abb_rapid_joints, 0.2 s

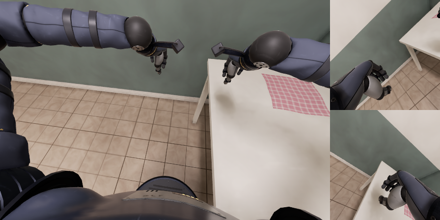R joints 95 49 -90 120 -125 82 -103, 540 -170 203, 7 -1 -100, 99 -7 7, 20, tips 15 29 124, 21 64 125, 4 65 125, -13 65 122, -28 67 109. L joints 109 37 -106 112 62 -64 74, 560 90 203, 7 -1 -100, -98 18 -7, 20, tips 15 -29 124, 21 -64 125, 4 -64 125, -13 -65 121, -28 -67 109. Torso joints 656. Base. Head 8 56. Camera 121 10 555, 55 8 -83, 14 -99 0
T_ROB_R: MoveAbsJ [95.2,49.4,-89.6,120.0,-124.9,81.5,-103.0], vmax, fine, tool0;
T_ROB_R: g_MoveTo 20.4;
T_ROB_R: Set_thumb [14.8,29.1,124.1];
T_ROB_R: Set_index [20.9,64.4,125.3];
T_ROB_R: Set_middle [4.1,64.6,125.3];
T_ROB_R: Set_ring [-12.6,64.8,121.7];
T_ROB_R: Set_little [-27.8,66.7,109.0];
T_ROB_L: MoveAbsJ [108.6,37.3,-106.3,112.2,62.1,-64.2,74.3], vmax, fine, tool0;
T_ROB_L: g_MoveTo 20.0;
T_ROB_L: Set_thumb [15.2,-29.2,124.2];
T_ROB_L: Set_index [20.8,-64.2,125.4];
T_ROB_L: Set_middle [4.1,-64.2,125.3];
T_ROB_L: Set_ring [-12.5,-65.0,121.4];
T_ROB_L: Set_little [-27.9,-66.8,109.4];
Set_torso [656.0];
Set_base [0.0,0.0,0.0];
Set_head [8.1,55.9];

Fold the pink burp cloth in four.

T_ROB_R: g_MoveTo 20.5;
T_ROB_R: Set_thumb [14.8,28.8,124.3];
T_ROB_R: Set_index [20.8,64.8,125.3];
T_ROB_R: Set_middle [3.6,65.0,125.1];
T_ROB_R: Set_ring [-12.3,64.7,121.7];
T_ROB_R: Set_little [-27.7,66.8,108.9];
T_ROB_L: MoveAbsJ [108.7,37.3,-106.3,112.3,62.1,-64.2,74.3], vmax, fine, tool0;
T_ROB_L: g_MoveTo 19.9;
T_ROB_L: Set_thumb [15.2,-29.3,124.5];
T_ROB_L: Set_index [20.9,-64.2,125.1];
T_ROB_L: Set_middle [4.1,-64.4,125.5];
T_ROB_L: Set_little [-28.2,-66.2,109.4];
Set_base [64.4,0.0,0.1];
